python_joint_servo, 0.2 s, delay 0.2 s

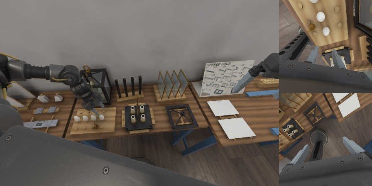R joints -33 140 52 121 -72 37 163, 427 -308 506, 0 0 -100, 0 -100 0, 110. L joints 89 63 -120 116 -53 -1 34, 381 354 162, -7 -26 -96, 96 -26 0, 45. Torso joints 934. Base. Head 14 52. Camera 123 19 773, 60 15 -79, 25 -97 0
right.servo_j([-0.576, 2.442, 0.916, 2.112, -1.255, 0.644, 2.838])
right.gripper.move(0.110)
left.servo_j([1.550, 1.091, -2.089, 2.030, -0.930, -0.012, 0.596])
left.gripper.move(0.045)
torso.move(0.934)
base.move(0.000, 0.000, 0.000)
head.move(0.249, 0.907)

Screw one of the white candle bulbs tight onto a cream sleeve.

left.servo_j([1.396, 1.136, -2.089, 1.898, -0.761, 0.007, 0.557])
